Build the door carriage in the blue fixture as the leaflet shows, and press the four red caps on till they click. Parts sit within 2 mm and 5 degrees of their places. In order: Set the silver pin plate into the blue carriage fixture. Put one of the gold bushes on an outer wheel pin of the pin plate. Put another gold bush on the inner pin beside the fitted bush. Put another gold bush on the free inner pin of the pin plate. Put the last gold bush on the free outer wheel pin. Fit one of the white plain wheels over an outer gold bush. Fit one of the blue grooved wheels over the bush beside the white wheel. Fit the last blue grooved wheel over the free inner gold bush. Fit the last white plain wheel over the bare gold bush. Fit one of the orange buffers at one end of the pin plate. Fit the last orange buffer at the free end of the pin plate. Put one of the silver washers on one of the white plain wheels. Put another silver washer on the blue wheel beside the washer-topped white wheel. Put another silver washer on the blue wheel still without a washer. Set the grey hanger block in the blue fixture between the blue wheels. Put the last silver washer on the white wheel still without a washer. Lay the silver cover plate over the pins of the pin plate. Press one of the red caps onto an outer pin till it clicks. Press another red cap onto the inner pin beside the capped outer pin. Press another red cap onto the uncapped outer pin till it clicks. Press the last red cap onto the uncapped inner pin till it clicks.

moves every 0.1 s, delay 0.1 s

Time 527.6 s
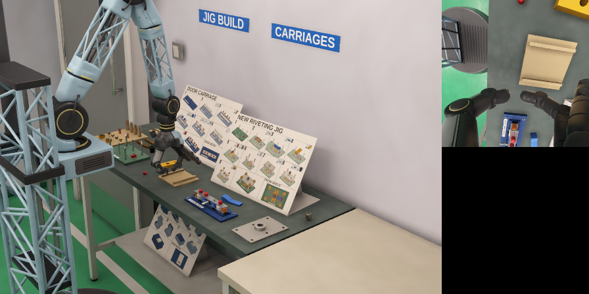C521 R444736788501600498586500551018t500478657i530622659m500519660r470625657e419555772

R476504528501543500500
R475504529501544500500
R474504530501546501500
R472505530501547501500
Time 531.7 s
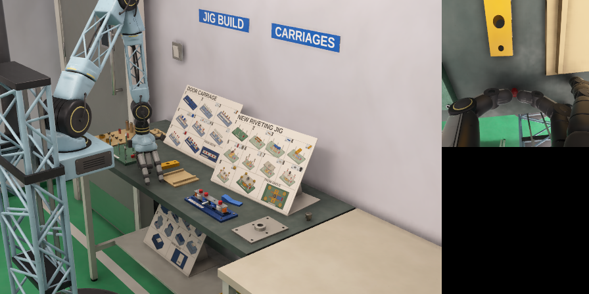C521 R418749817500600500546500411006t500483658i530608669m500512660r470609669e403564804

R520481478500510500500t500508496i500493504m500489494r500494503
R532484465500517500500i500493504m500488494r500493504
R541486456499522500500i500493503m500488493r500493504
R545487451499524500500
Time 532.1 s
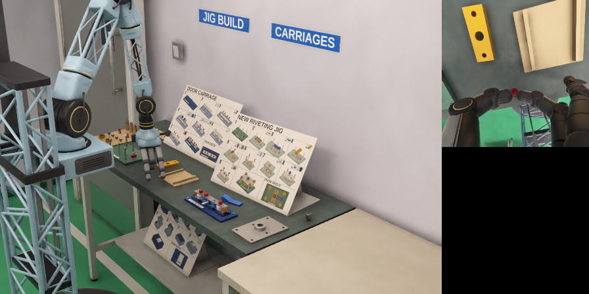C521 R431740803500600500524500403006t500483658i530599674m500512661r470600674e405558794

R545488450500524500500i500496502r500496502
R546489449500524500500e520496474
R548490449499525500500e517498480
R546490450499525500500e516501485
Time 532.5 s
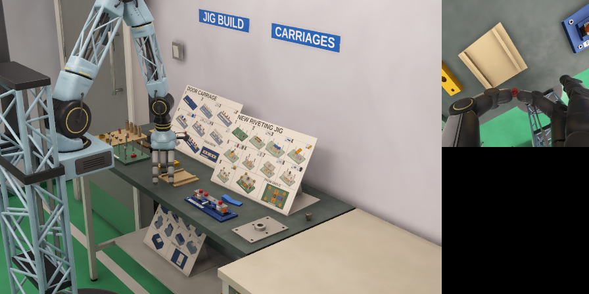C521 R450735782500600501489501401006t500483658i530595676m500512661r470596676e413556782

R546491450499525500500
R547491449499525499500
R547493449499525499500
R546495449499524500500
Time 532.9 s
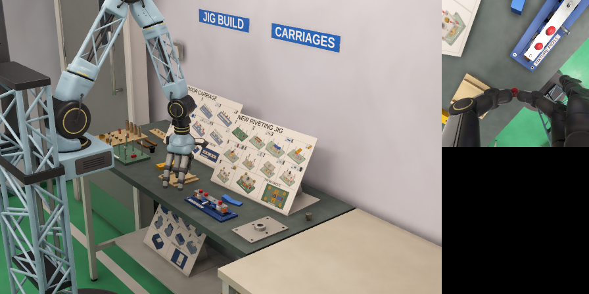C521 R467732763500600500458500409006t500483658i530595676m500512661r470596676e421558777

R545499451499524500500
R544503454500523499500
R538507459500520499500
R530510467499515499500
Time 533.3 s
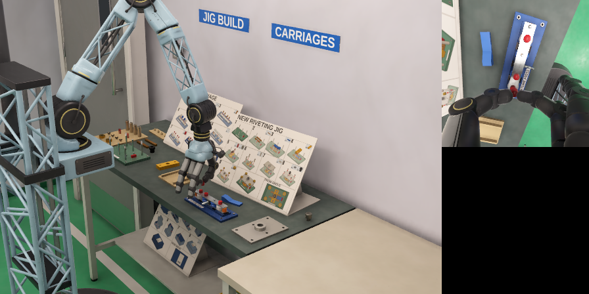C521 R485732743500600501429500429006t500483658i530595676m500512661r470596676e435566774

R519512479499510499500
R508513491
R502510497500502500500
R500505501
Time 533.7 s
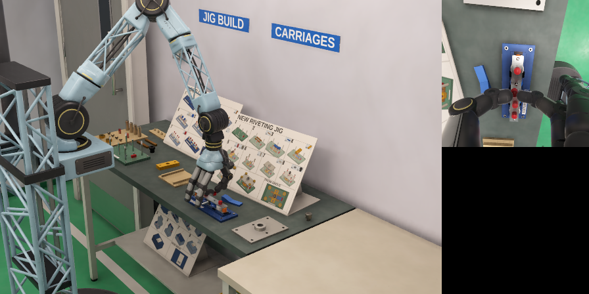C521 R492738735500600500421500439006t500483658i530595676m500512661r470596676e442571773

R500501501
hold
hold
R500500500
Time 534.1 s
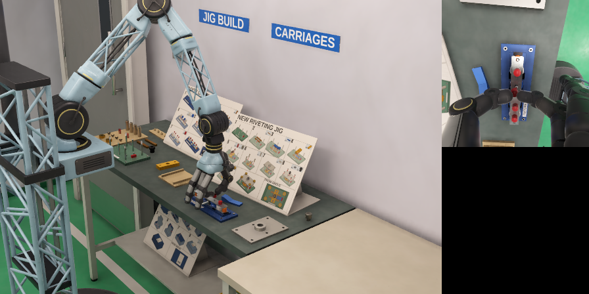C521 R492738735500600500421500439006t500483658i530595676m500512661r470596676e442571773

R500501498
R500502497
R500502496
R500503497
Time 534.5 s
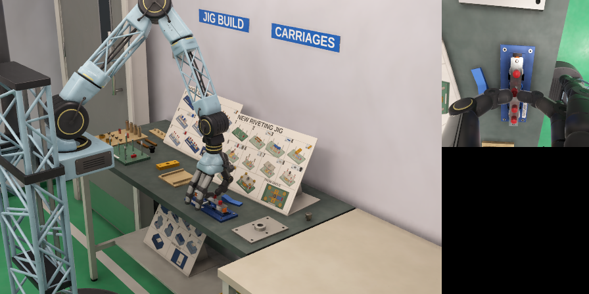C521 R492739734500600500421500439006t500483658i530595676m500512661r470596676e443572772

R500504498
R500504500
R500504500
R500503500
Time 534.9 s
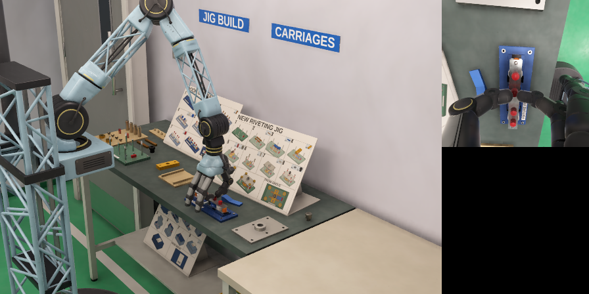C521 R492740734500600500421500439006t500483658i530595676m500512661r470596676e444573772

hold
hold
R500502500t500510494i500501500m500485491
R500504500t500515491i500502499m500477485r500502499
R500505500t500517489i500501499m500474482r500501499
